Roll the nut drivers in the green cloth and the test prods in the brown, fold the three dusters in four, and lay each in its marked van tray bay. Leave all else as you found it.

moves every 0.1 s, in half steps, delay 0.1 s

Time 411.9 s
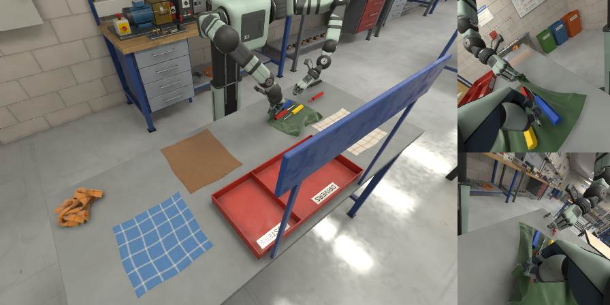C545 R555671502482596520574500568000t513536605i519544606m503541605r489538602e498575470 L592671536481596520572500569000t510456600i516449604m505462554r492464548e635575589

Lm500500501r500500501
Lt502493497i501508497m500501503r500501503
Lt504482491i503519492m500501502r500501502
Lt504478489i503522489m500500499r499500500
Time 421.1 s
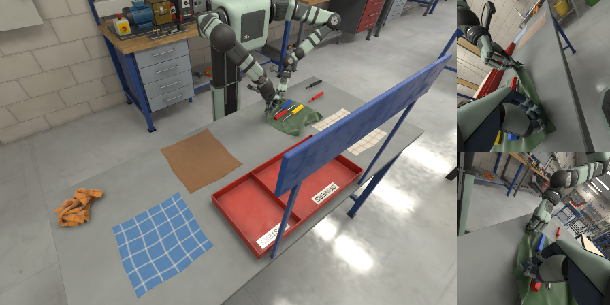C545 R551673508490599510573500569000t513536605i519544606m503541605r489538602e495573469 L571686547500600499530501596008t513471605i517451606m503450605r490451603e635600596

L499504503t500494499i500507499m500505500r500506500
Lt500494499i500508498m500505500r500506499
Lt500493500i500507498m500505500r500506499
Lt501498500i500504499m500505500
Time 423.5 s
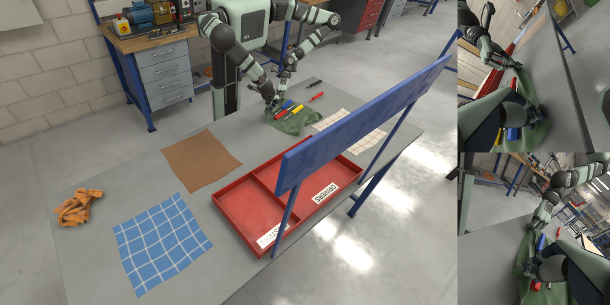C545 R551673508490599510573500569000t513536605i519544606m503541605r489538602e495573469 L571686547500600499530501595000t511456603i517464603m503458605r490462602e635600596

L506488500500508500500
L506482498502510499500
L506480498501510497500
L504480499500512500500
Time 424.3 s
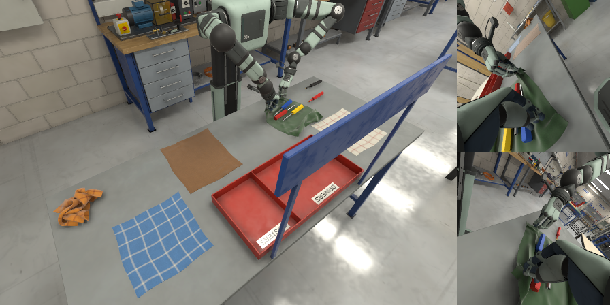C545 R551673508490599510573500569000t513536605i519544606m503541605r489538602e495573469 L575679546499600501546500589000t511456603i518463603m503457605r490462602e637589596

L515482495506520504500
L515482493506520504500t502500500i500501500m501503499
L513482494503520503500t502502500i501499500m500502499
L508488498503512501500t501504501i501498501m500501500
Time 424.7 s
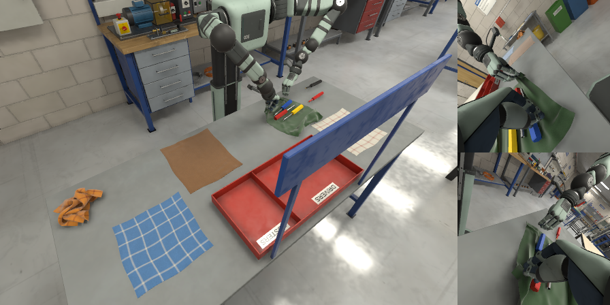C545 R551673507490599510573500569000t513536605i519544606m503541605r489538602e495573469 L579675544496600505561499580000t511458603i518461604m503457606r490458602e637580595

Lt500504500i501497501
L498500501t500503500i501498501m500501500
Li501498501
Lt499503500i502497501
hold
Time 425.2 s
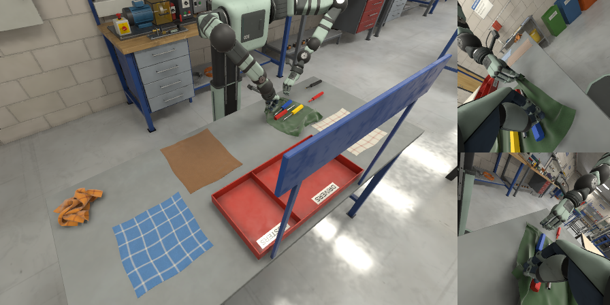C545 R551673508490599510573500569000t513536605i519544606m503541605r489538602e495573469 L579674544496600506562498579000t511459602i519462604m503458606r490458602e637579595

Lt499502500
Lt499501500m499500500
Li502496502
L492502502497494499500t498506501i502492503m499495501r499496501
L485506505495486497500t498517502i503484504m499487502r499487501
L481508506495482497500t498524501i502478503m499480502r500483501
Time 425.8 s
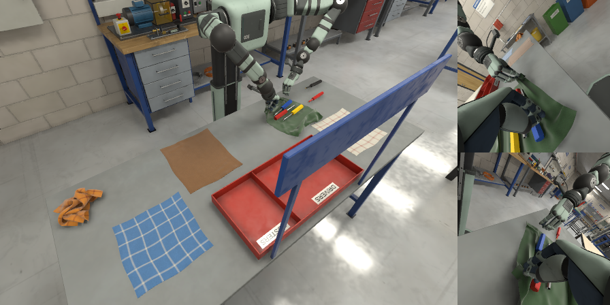C545 R551673507490599510573500569000t513536605i519544606m503541605r489538602e495573469 L578675544496600504559499581000t510461602i521458606m502456606r489456602e637579595

L483506506496482495500t500521501i500482501m500485500r501488500
L483506506496482495500t501512500i499488500m501490499r501493499
L483508506494484496500i499494499r500495499
L487510504497488497500t501501501i499493499m501498499
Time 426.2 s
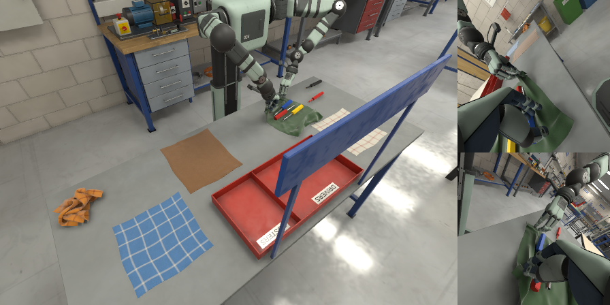C545 R551673508490599510573500569000t513536605i519544606m503541605r489538602e495573469 L575677545499600501548500588031t510484603i520442609m502439607r490441602e637584595

L490512503497490499500t501500501i499495498m501500499
L494512502500492500500t502499501i499496498
L495512504500494500500i499496498
L494512502500494500500i499499498
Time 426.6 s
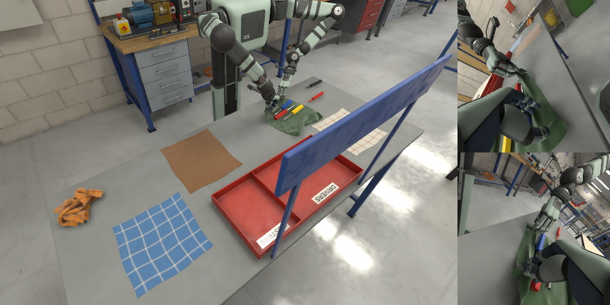C545 R551673508490599510573500569000t513536605i519544606m503541605r489538602e495573469 L573680546500600500541500591033t511484604i519438607m503438606r489438602e637590595

L494512502500494500500
L496512501
L496512501t501500500
L496512501
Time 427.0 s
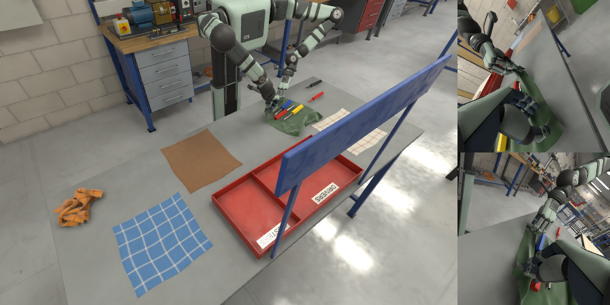C545 R551673508490599510573500569000t513536605i519544606m503541605r489538602e495573469 L573682546500600500538500592033t512483604i518438606m503438606r489438602e636593594

L496512501
L498508501
Le500506506
hold
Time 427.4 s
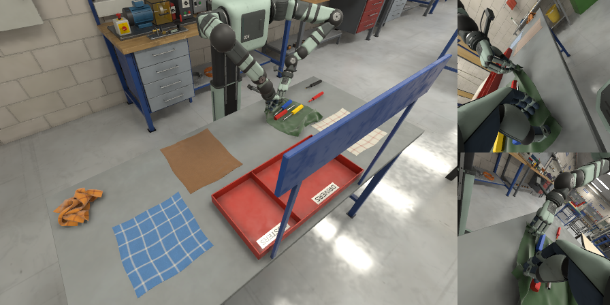C545 R551673507490599510573500569000t513536605i519544606m503541605r489538602e495573469 L573684546500600500539500592033t513484604i518438606m503438606r489438602e636595593

hold
hold
L498502501
L498504501
L499506503
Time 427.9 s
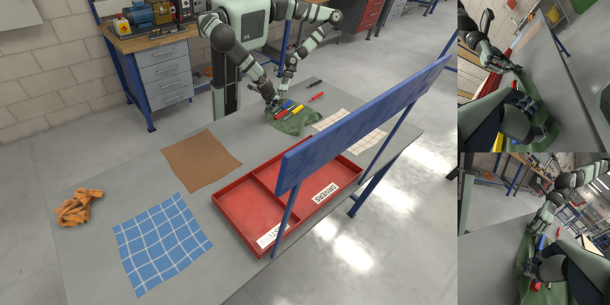C545 R551673508490599510573500569000t513536605i519544606m503541605r489538602e495573469 L573685546500600500539500592033t513484604i518438606m503438606r489438602e636596594

L499506503
L498504501
L498504501
L498506501i499500500
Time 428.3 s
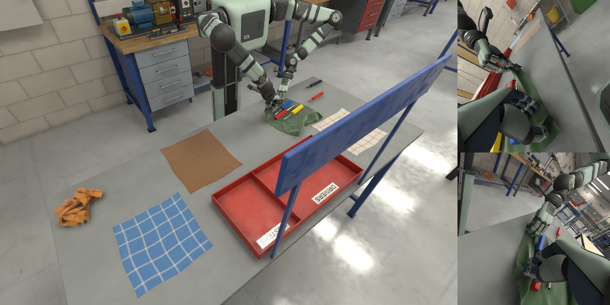C545 R551673508490599510573500569000t513536605i519544606m503541605r489538602e495573469 L573686546500600500539501592033t513484604i518438606m503438605r489438602e636596594

Lt500499500m501500500
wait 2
Lt501497500i500503500m500503500r500503500
L501504502t501495500i500505500m500505500r500505500
Li500505500
Lt500496500i500505500m500505500r500505500
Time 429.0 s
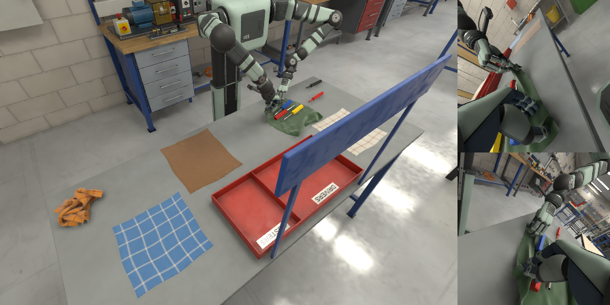C545 R551673508490599510573500569000t513536605i519544606m503541605r489538602e495573469 L573686545500600500539501592028t512482604i517442605m504442605r489441602e636596594

Lt500496500i500505500m500505500r500505500
Lt500496500i500506500m500505500r500505500
Lt500496500i500506500m500505500r500505500
Lt500496500i500506500m500505500r500505500
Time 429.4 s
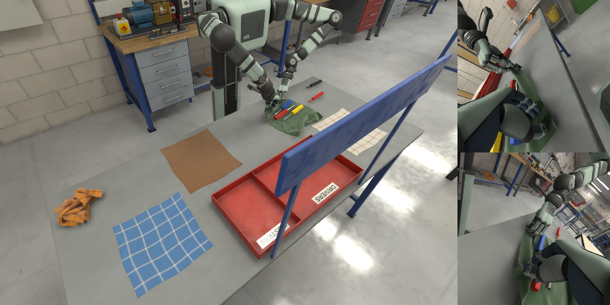C545 R551673508490599510573500569000t513536605i519544606m503541605r489538602e495573469 L573686545500600499539501592020t512479604i517446606m504446605r489446602e636597594

Lt500496500i500507500m500505500r500505500
Lt500495500i500507499m500505500r500505500
Lt500495500i500508499m500505500r500505500
Lt500495500i500503499m500506500r500505500
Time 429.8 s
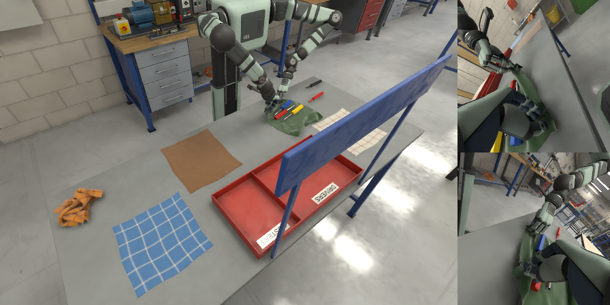C545 R551673508490599510573500569000t513536605i519544606m503541605r489538602e495573469 L573685545499600499539501592011t512475605i517451606m504452606r489452602e636597594

Lt500495500m500506499r500505500
Rm501491495 Lt500494500m500506499r500506500
L499506504t500494500m500506500r500506500
Lt500493500m500501500
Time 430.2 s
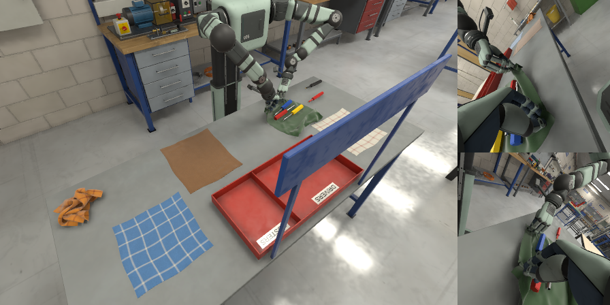C545 R551673508490599510573500569000t513536605i519544606m503541605r489538602e495573469 L573686545500600499539501592002t512470605i518454606m504457606r489458602e636597594

Lt500493500m500500499
Lt500493499i500501500m500502499
L501506504t501487495i500508497m500507497
L501504502t503477489i499514494m501511495
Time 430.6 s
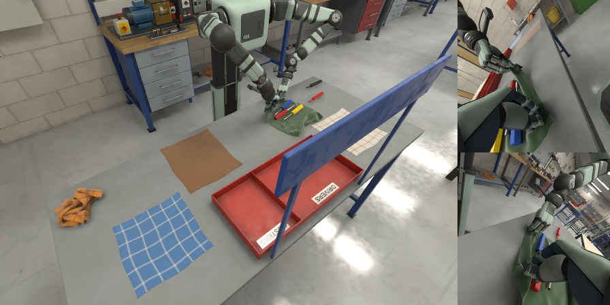C545 R551673508490599510573500569000t513536605i519544606m505541606r489538602e495573469 L572685545500600499539501592000t512467606i518452606m503456606r489462602e636596594

Lt504469484i498518492m501513494
R498498501 Lt504470484
hold
Li496515493
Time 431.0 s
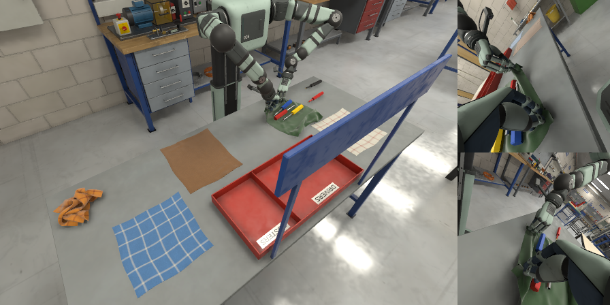C545 R551673507490599510573500569000t513536605i519544606m505541606r489538602e495573469 L573685545500600499539501592000t514466605i520456605m505459606r489462602e636596594

L499506503
hold
hold
Li499516493
hold
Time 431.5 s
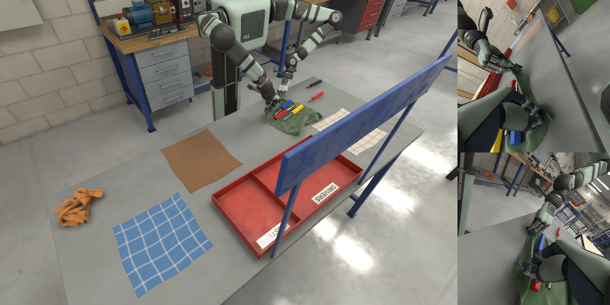C545 R551673508490599510573500569000t513536605i519544606m505541606r489538602e495573469 L573686545500600499539501592000t512465605i517456605m504460606r489462602e636597594

hold
L501504504
hold
Li500516492
L499506503
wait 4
L504494501500504500500
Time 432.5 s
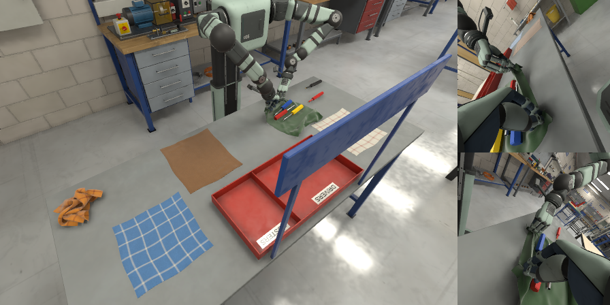C545 R551673508490599510573500569000t513536605i519544606m505541606r489538602e495573469 L572686545500600499539501592000t511465605i516456605m504460606r489462602e636597594

L509484501502508499500
L508478499502508499500
L508478499502508499500
L504484501
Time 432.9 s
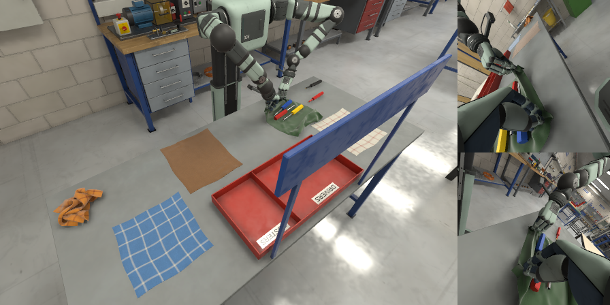C545 R551673507490599510573500569000t513536605i519544606m505541606r489538602e495573469 L575682545500600501544500590000t511465605i516456605m504460606r489462602e637591595

L500494500
hold
hold
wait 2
L502490499501508502500
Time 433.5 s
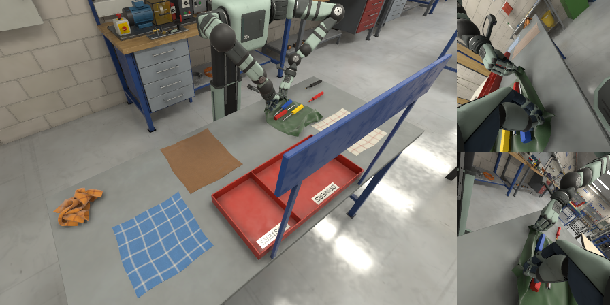C545 R551673507490599510573500569000t513536605i519544606m505541606r489538602e495573469 L575681545500600501544499590000t511465605i516456605m504460606r489462602e637590595

R499498503 L507482496501514504500
L511480494503514503500
R501498502 L511480496503514503500
L511478496503516503500
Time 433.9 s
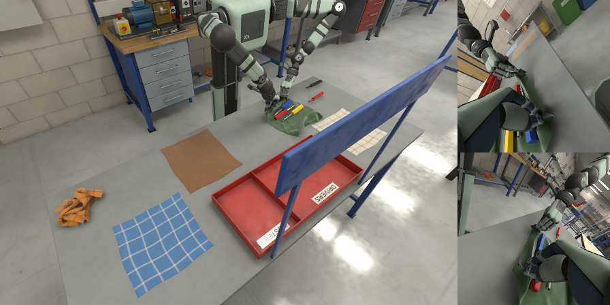C545 R551673508490599510573500569000t513536605i519544606m505541606r489538602e495573469 L577678544498600502551499586000t511465605i516455605m504460606r489462602e637585595

R499498503502500499500 L511478494504516505500
R498498501 L512484492504514505500
R499498498 L515488489506510504500
R501498497 L517490486506510504500
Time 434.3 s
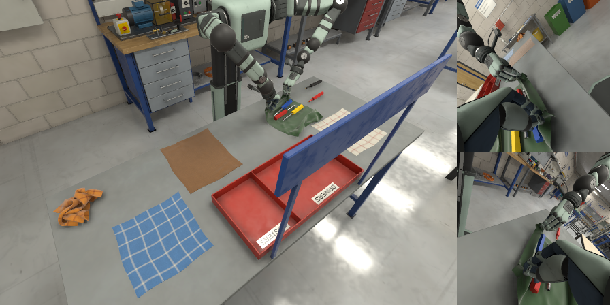C545 R551673508490599511573500569000t513536605i519544606m505541606r489538602e495573469 L579674543495600505561499580000t511465605i516455605m504460606r489462602e637579595

R501496497 L517490486504510507500
R502496499503500501500 L515490489504510507500
R502496499 L515490487506508504500
R504498494504500505500 L516494484506508504500
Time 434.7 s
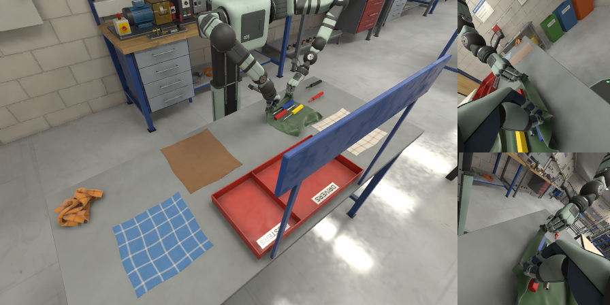C545 R552672507490599512573499569000t513536605i519544606m505541606r489538602e495573469 L583672540490599509566499575000t511465605i516455605m504460606r489462602e636576593

R508498487506500506500 L516496484506506506500
R512500486506502506500 L515498482507506508500
R514498485506502506500 L515498482507506508500
R513498487509502508500 L514500485507506508500
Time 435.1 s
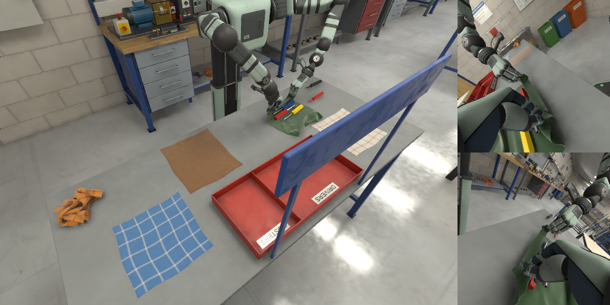C545 R554672505486598515573500568000t513536605i519544606m505541606r489538602e497574469 L587671537486598515570499571000t512465605i516455605m504460606r489462602e635574589

R511500488509502508500 L514500485507506508500
R512502486506500506500 L513500483506504506500
R513502483506500506500 L513502483506500506500
R515504482506500506500 L514504485506500506500
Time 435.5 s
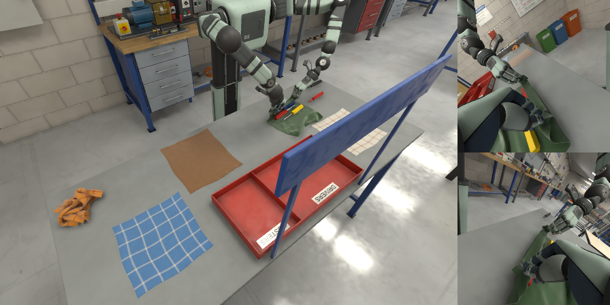C545 R558672501480596522573500568000t513536605i519544606m505541606r489538602e501576470 L591671532480596521573500569000t512465605i516455605m504460606r489462602e634575583

R516504484506500506500 L514506485506500506500
R514504485506500504500 L513506483506500506500
R514504485506500504500 L513504483506500506500
R512504486506500506500 L512504486506500506500
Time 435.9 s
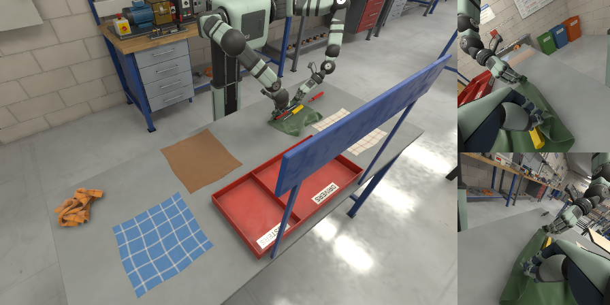C545 R561673498476593526573500568000t513536605i519544606m505542606r489538602e505580472 L594673529475593526573500569000t512465605i516455605m504460606r489462602e633577579

R512504486508500506500 L512504486506500504500
R510506486508500506500 L512506486506500504500
R510504486506500506500 L510506486508500506500
R511504488506500506500 L510506486508500506500
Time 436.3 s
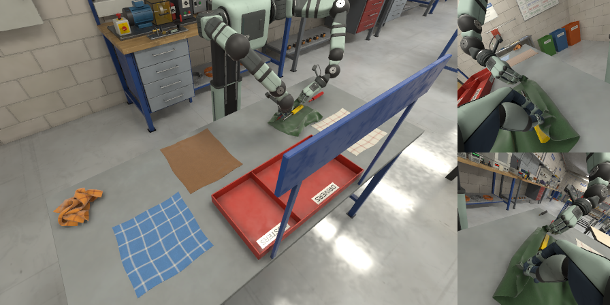C545 R564674495472591531573500568000t513537605i519544606m505542606r489538602e508583473 L597674526472591530573500569000t512465605i516455605m504460606r489462602e632579576

R511504488506500504500 L511506488506500506500
R506502492503500503500 L506502494
R501500497
hold
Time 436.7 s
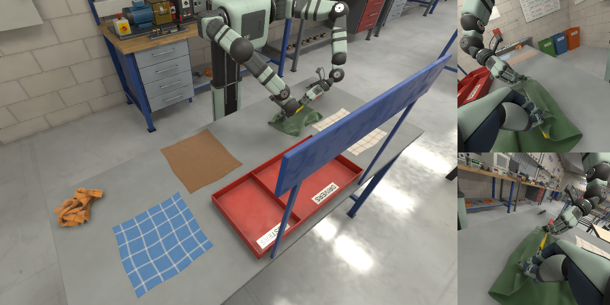C545 R566675492468588535573500568000t513537605i519544606m505542606r489538602e512587475 L600675523468589534573500569000t512465605i516455605m504460606r489462602e631582573

hold
R496498501
hold
hold
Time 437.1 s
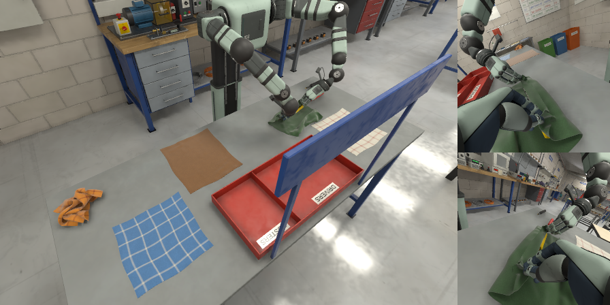C545 R566675492468588534573500568000t513537605i519544606m505542606r489538602e512587475 L599675524468589533573500569000t512465605i516455605m504460606r489462602e631582573

R503500495 L503500495503500501500
R507502489503500501500 L509504489
R511504488 L512504486503502501500
R512506486501502502500 L512504486503500501500
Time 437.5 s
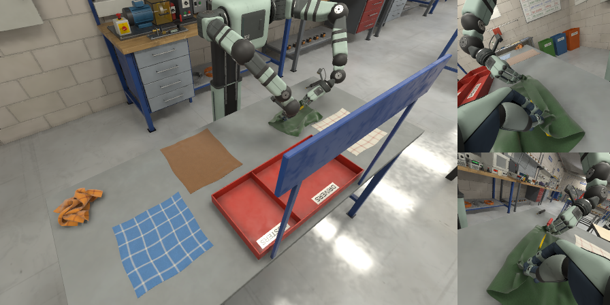C545 R568676490467588535573500568000t513537605i519544606m505542606r489538602e514590476 L601676521467588535573500568000t512464605i516455605m504460606r489462602e630584570

R510504486501502504500 L510504486503500501500
R509504489 L511504488503500501500
R508504491 L509506489503500501500
R506506492 L506508492
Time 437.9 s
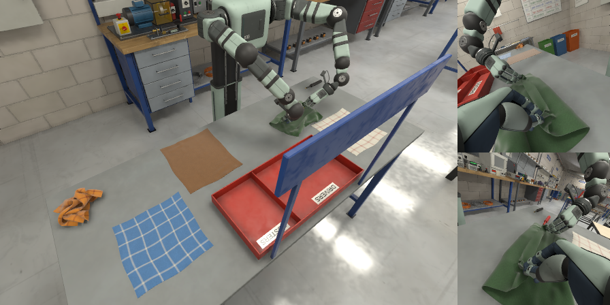C545 R571677488466587536574501567000t513537605i519544606m505542606r489538602e517593478 L604677519466587537573499569000t512464605i516455605m504460606r489462602e629586568

R506506492 L506506492
R504506494 L506506492
R504506492 L506508492
R504506492 L506506494
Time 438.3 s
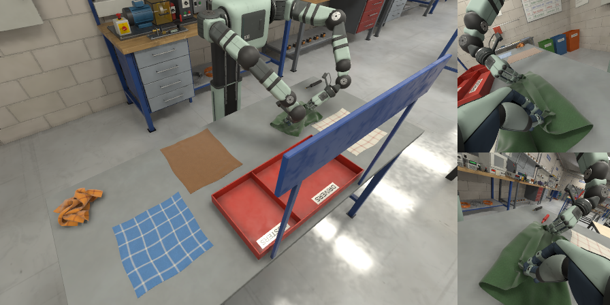C545 R573679485466587536574501567000t513537605i519544606m505542606r489538602e519597481 L606679516466586537573499569000t512464605i516455605m504460606r489462602e627589565

R501504497 L501504497
L498500501
hold
hold
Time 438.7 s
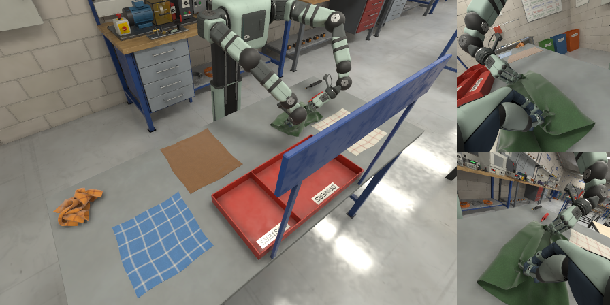C545 R573680485466587536574501567000t513537605i519544606m505542606r489538602e520599482 L607679516466586537573499569000t512464605i516455605m504460606r489462602e627590564

R496498501502500499500
hold
hold
hold
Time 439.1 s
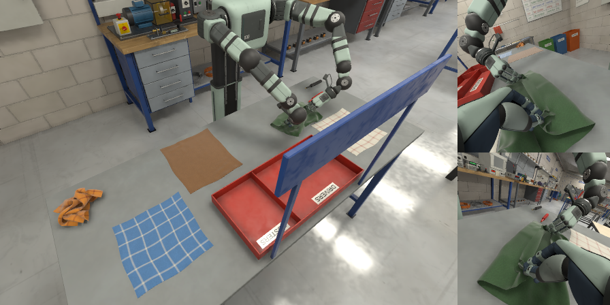C545 R573680485466586537574500567000t513537605i519544606m505542606r489538602e520599482 L607679516466586537573499569000t512464605i516455605m504460606r489462602e627590564

R497500503 L496502501
R497504503 L496506501
R497506503 L498506501
R497504503 L498506501
R496504501 L497508503
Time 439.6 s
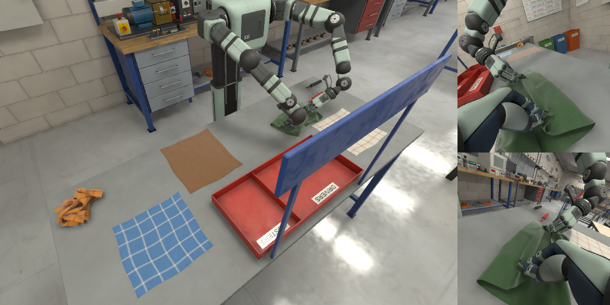C545 R573681485466587537574500567000t513537605i519544606m505542606r489538602e521600482 L607681516466586537573499569000t512464605i516455605m504460606r489462602e626591564

R496506501500498500500 L497508503
R497506503 L499506503
R497504503 L498506501498500501500
hold
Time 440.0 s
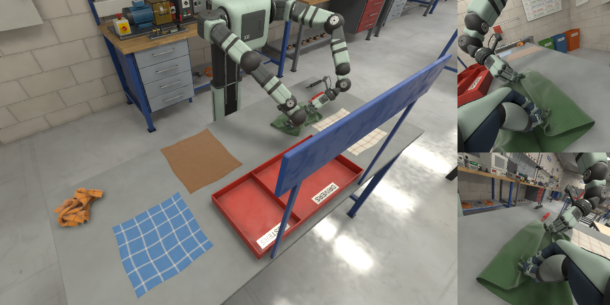C545 R573682485466586537573500568000t513537605i519544606m505542606r489538602e521603484 L607682516466586537573499569000t512464605i516455605m504460606r489462602e626592564

R495500504
hold
hold
hold
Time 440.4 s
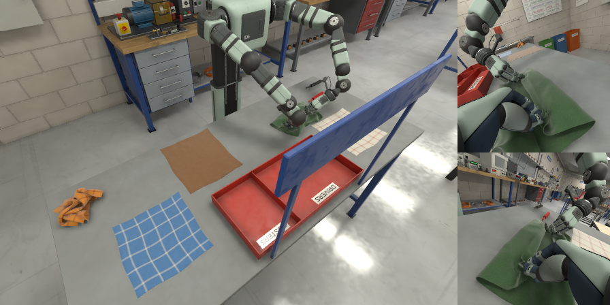C545 R573683485466586537573500568000t513537605i519544606m505542606r489538602e521603484 L607683516466587536573500569000t512464605i516455605m504460606r489462602e626593564

hold
hold
R494496502
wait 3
Rt503525486i497482491m499492495r500502501 Lt504475487i500515493m500508495r500498500
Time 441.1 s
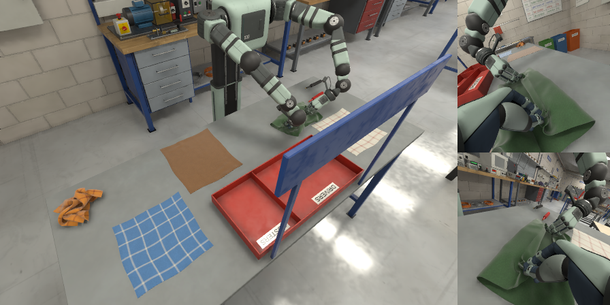C545 R573682485466586537573500568000t513537605i519544606m505542606r489538602e521602483 L607683516466587536573500569000t512464605i516455605m504460606r489462602e626593564

R497496503t501510494i498494497m499502498r499510501 Lt503489494i501504497m499497498r500494500
Rt500489500i499510500m500512500r499515501 Lt500509499i500490499m499486499r500483501
Rt500481500i499515500m500515500r500519500 Lt499518500i497486500m499482499r499481500
Rt501479501i500516500m501514500r500514500 Lt500521501i498484500m500483500r500486500
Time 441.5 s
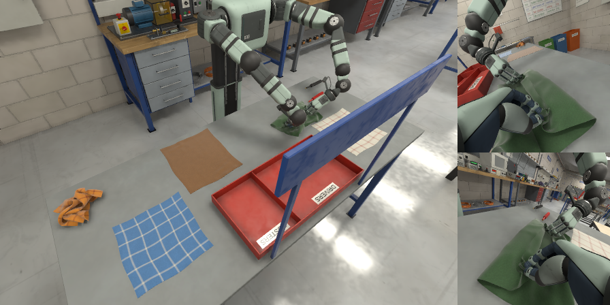C545 R573682485466586537573500568008t513530604i518551606m503550605r488552603e521602483 L607683516466587536573500569009t513470603i518448605m503449605r489449603e626593564

Rt500487500i500511499m500511500r501509499 Lt500514501i499490501m500490500r501493499
Rt500495500i500504499m501506500 Lt500505500i499496500m500496500r501495500
hold
Rt500501500 Lt500499500i500501500
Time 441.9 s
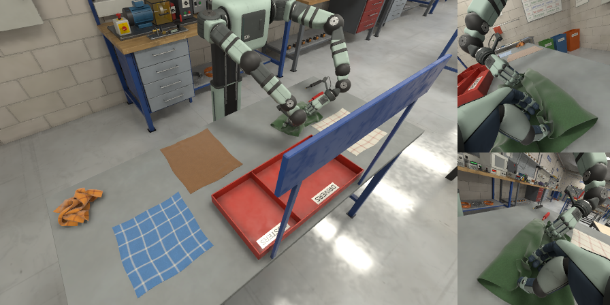C545 R573682485466586537573500568031t513517604i518561605m504560605r489560602e521602483 L607683516466587536573500569031t513483604i517439605m503439605r490440602e626593564

Rt500501500
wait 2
R497486499494500494500 L500486500496500493500
R499476498488500489500 L500474500490500489500
R497470499487502487500 L499468498486498488500
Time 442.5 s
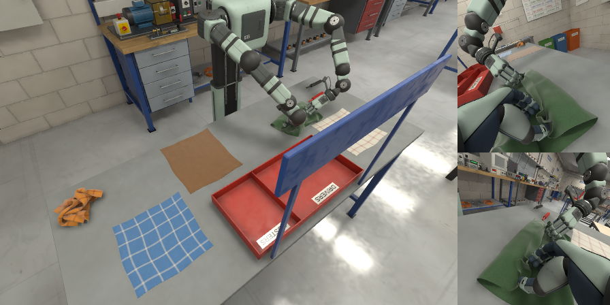C545 R573681484468589534573500568030t513518604i518561605m504561605r489561602e519597480 L607681515469589534573499569030t513482604i517439605m503439605r490439602e627589565

R497472499487502485500 L500470500485498486500e516468522
R501470496482500483500 L501468497482500483500e512466525
R501470497477500480500 L501466497479500480500e511462528
R501468497476500476500e464450480 L501466497476500476500e513460534
